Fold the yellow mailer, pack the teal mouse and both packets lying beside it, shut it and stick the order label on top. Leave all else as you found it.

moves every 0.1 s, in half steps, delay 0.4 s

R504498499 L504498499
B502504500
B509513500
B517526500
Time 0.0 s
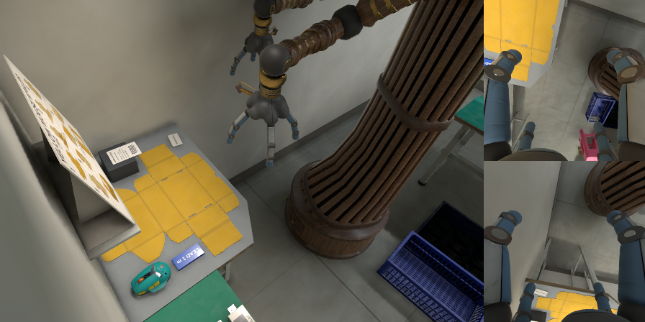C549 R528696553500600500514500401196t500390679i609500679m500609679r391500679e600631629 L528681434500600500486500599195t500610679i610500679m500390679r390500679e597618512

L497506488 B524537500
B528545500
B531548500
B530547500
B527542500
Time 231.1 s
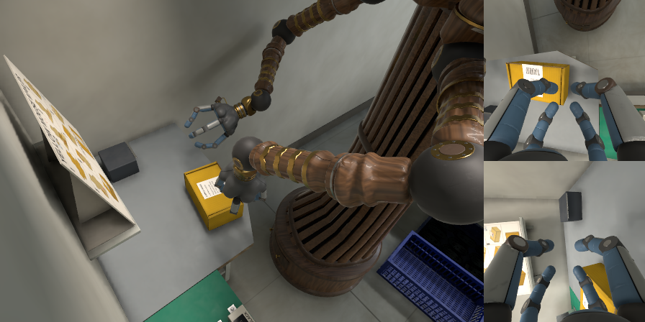C549 R467710464413534465549567444060t500460679i540500679m500539679r460500679e558666587 L510702388495596527596511476040t500530679i529500679m500470679r470500679e576578312

hold
hold
hold
hold
hold
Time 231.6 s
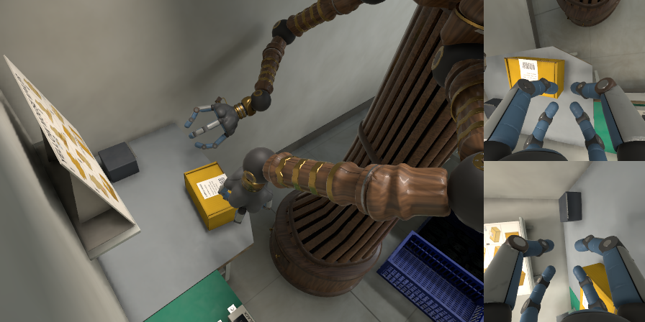C549 R467710464413534465549567444060t500460679i540500679m500539679r460500679e558666587 L512701382491595528596516477040t500530679i529500679m500470679r470500679e586577307

hold
L501498504
hold
hold
hold
hold
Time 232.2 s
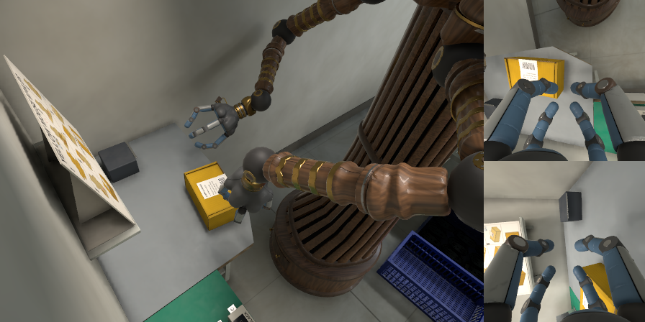C549 R467710464413534465549567444060t500460679i540500679m500539679r460500679e558666587 L512701382491596528596516477040t500530679i529500679m500470679r470500679e586576307

hold
hold
hold
hold
hold
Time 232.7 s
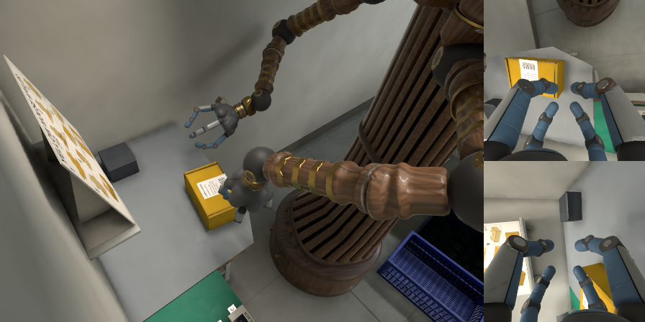C549 R467710464413534465549567444060t500460679i540500679m500539679r460500679e558666587 L512701382491596528596516477040t500530679i529500679m500470679r470500679e586576307

hold
hold
hold
hold
hold
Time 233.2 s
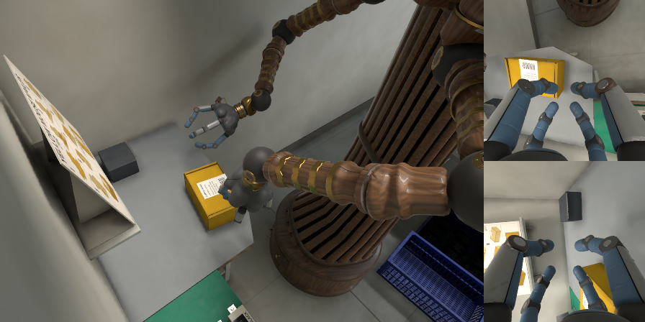C549 R467710464413534465549567444060t500460679i540500679m500539679r460500679e558666587 L512701382491596528596516477040t500530679i529500679m500470679r470500679e586576307

done
